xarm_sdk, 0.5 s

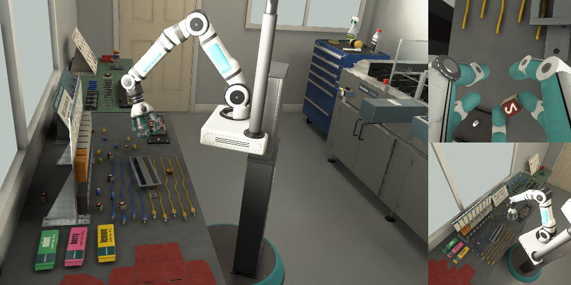R 429 128 92, -44 15 -89, 84 -29 -46, 48, tips 0 -33 146, 31 -10 146, 19 26 147, -19 25 146, -31 -10 146. Base. Camera -221 1751 883, 19 -89 -42, -97 -24 8
arm.set_servo_cartesian([429.1, 128.2, 92.3, -152.3, -0.2, 71.1])
arm.set_gripper_position(258)
arm.move_thumb(0.0, -32.5, 146.3)
arm.move_index(30.9, -10.3, 146.3)
arm.move_middle(19.5, 25.9, 146.7)
arm.move_ring(-19.0, 24.5, 146.5)
arm.move_little(-31.0, -10.3, 146.3)
base.move(0.0, 0.0, 0.0)

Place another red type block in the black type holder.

arm.set_servo_cartesian([453.7, 54.1, 96.4, -151.7, 0.1, 122.9])
arm.set_gripper_position(253)
arm.move_thumb(0.0, -31.9, 146.3)
arm.move_index(30.8, -10.3, 146.3)
arm.move_middle(18.7, 25.5, 146.6)
arm.move_ring(-18.4, 24.4, 145.8)
arm.move_little(-30.9, -10.4, 146.4)
base.move(0.0, 0.2, 0.0)
